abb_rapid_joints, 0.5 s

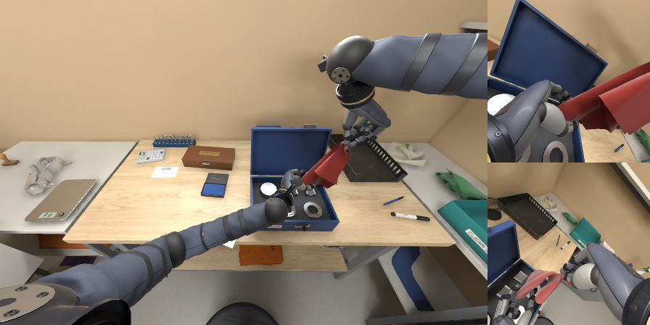R joints 125 29 -112 95 92 -108 127, 539 -210 1276, 0 0 -100, 30 -95 0, 0, tips 15 42 124, 24 49 125, 4 48 125, -10 43 56, -22 42 51. L joints 33 6 -62 97 -22 -52 132, 561 -156 1075, 42 -85 -32, -90 -44 -1, 35, tips 15 -21 124, 24 -72 126, 6 -68 126, -10 -40 66, -22 -39 59. Torso joints 824. Base. Head 10 43. Camera 132 14 1540, 72 12 -69, 17 -99 0
T_ROB_R: MoveAbsJ [125.4,29.1,-112.4,95.1,91.5,-108.5,127.5], vmax, fine, tool0;
T_ROB_R: g_MoveTo 0.0;
T_ROB_R: Set_thumb [15.2,42.5,124.1];
T_ROB_R: Set_index [24.5,48.9,125.3];
T_ROB_R: Set_middle [4.0,48.1,124.6];
T_ROB_R: Set_ring [-10.0,43.2,56.0];
T_ROB_R: Set_little [-21.9,41.7,50.8];
T_ROB_L: MoveAbsJ [32.6,5.9,-61.7,97.4,-22.4,-51.8,132.4], vmax, fine, tool0;
T_ROB_L: g_MoveTo 34.6;
T_ROB_L: Set_thumb [15.0,-20.5,124.4];
T_ROB_L: Set_index [23.7,-72.0,125.6];
T_ROB_L: Set_middle [5.9,-68.3,125.7];
T_ROB_L: Set_ring [-10.0,-40.2,66.3];
T_ROB_L: Set_little [-21.6,-39.2,59.3];
Set_torso [823.9];
Set_base [0.0,0.0,0.0];
Set_head [9.8,43.5];

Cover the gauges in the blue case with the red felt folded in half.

T_ROB_R: g_MoveTo 0.4;
T_ROB_R: Set_thumb [17.7,67.5,112.4];
T_ROB_R: Set_index [19.7,36.2,119.7];
T_ROB_R: Set_middle [5.1,37.3,118.1];
T_ROB_R: Set_ring [-9.8,43.5,55.6];
T_ROB_R: Set_little [-21.4,41.3,51.4];
T_ROB_L: g_MoveTo 15.2;
T_ROB_L: Set_thumb [15.1,-29.1,124.4];
T_ROB_L: Set_index [23.8,-60.1,125.7];
T_ROB_L: Set_middle [5.9,-56.5,125.7];
T_ROB_L: Set_ring [-10.0,-40.4,66.2];
T_ROB_L: Set_little [-21.4,-39.1,59.0];
